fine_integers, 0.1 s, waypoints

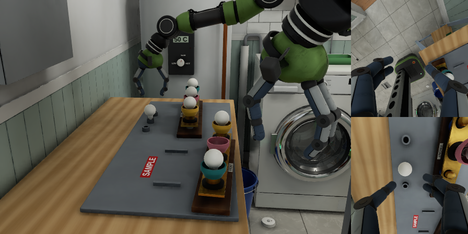R 618 -249 139, -2 0 -100, -99 -14 2, 55, tips 0 -37 145, 12 36 147, -12 36 147. L 277 485 271, 0 0 -100, 81 -59 0, 67, tips 0 43 145, 12 -42 147, -12 -41 147. Base. Camera 373 971 470, 12 -94 -33, -99 -13 -1
61794,-24920,13946,23593,-20592,-193,5524,0,-3670,14509,1152,3564,14666,-1151,3564,14656,27706,48474,27116,-27986,-14248,-20,6712,0,4272,14538,1152,-4162,14663,-1152,-4137,14662,0,0,0

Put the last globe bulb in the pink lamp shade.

63161,-26159,11746,23460,-20789,-31,5533,0,-3695,14512,1152,3650,14668,-1151,3613,14652,27685,48470,27034,-28009,-14142,84,6759,0,4297,14539,1152,-4196,14665,-1151,-4171,14664,-9,-16,2
